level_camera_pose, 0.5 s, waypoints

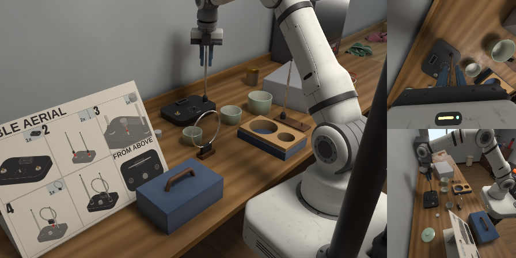R 46 458 1223, -1 100 1, 100 1 -8, 18. Camera 652, 0 52 85, 100 0 0
R512615556499600501600501492018

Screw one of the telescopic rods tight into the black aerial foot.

R512615556499600501599501488000
